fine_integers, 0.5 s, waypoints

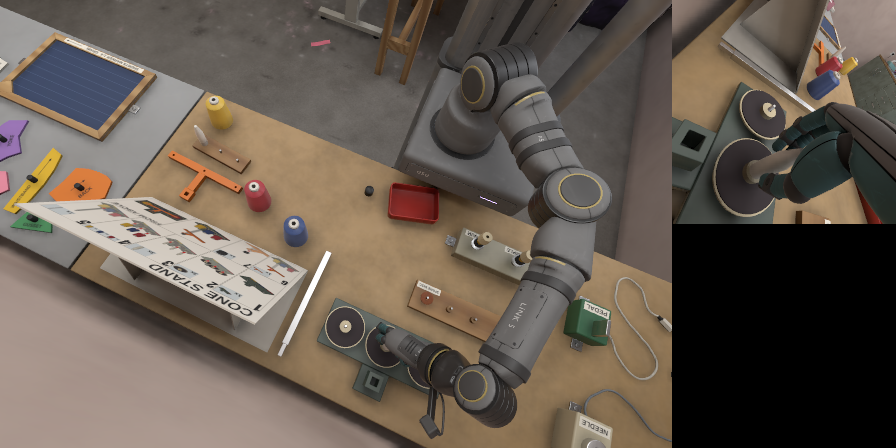R 554 24 80, 0 1 -100, -35 -94 -1, 25, tips 12 21 104, 18 59 106, 3 59 105. Base. Camera 620 -101 761, -35 -10 -93, -40 91 5
55432,2388,7952,-30851,5511,-15,2492,1227,2106,10421,1825,5861,10570,347,5854,10507,0,0,0

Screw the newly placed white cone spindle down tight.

55130,2372,8060,-28566,-12942,50,2550,1250,2033,10423,1822,5875,10568,354,5885,10504,-3,5,2
